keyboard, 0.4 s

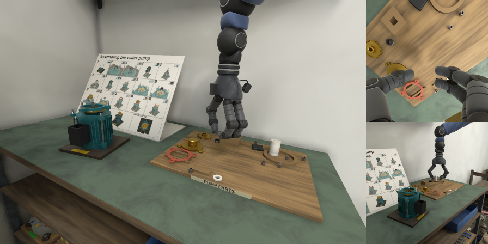R 127 201 527, 0 100 -1, 33 -1 -95, 44, tips 0 -40 166, 15 26 160, -15 28 160. Base. Camera 303, 1 30 95, 100 -4 0

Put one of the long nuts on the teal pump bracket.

> d95 f40 s21 e5 x21 thumb 0 9 -2 index 0 -3 0 middle 0 -5 0
